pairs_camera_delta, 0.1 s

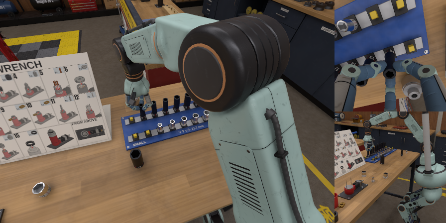R -108 -22 658, 2 65 76, -85 -39 35, 13, tips 0 -15 145, 12 6 144, -13 8 145. Base. Camera 565, 0 -66 -76

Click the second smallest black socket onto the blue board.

position x=+1 y=+1 z=+0 rotation rx=+0.0 ry=+0.0 rz=+0.0 grip=-13 thumb thumb_x=+0 thumb_y=+18 thumb_z=-10 index index_x=-21 index_y=-12 index_z=-14 middle middle_x=+22 middle_y=-13 middle_z=-14 | base forward=+0 left=+0 turn_left=+0.0
